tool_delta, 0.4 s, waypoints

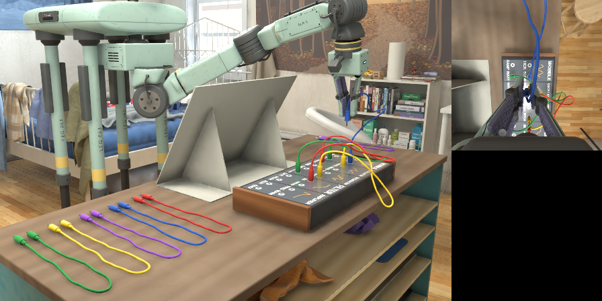R 315 174 1132, 11 98 13, 76 0 -65, 11. Base. Camera 368, 0 24 97, 100 0 0

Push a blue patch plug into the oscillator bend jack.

R422510558500500500495 B500500500
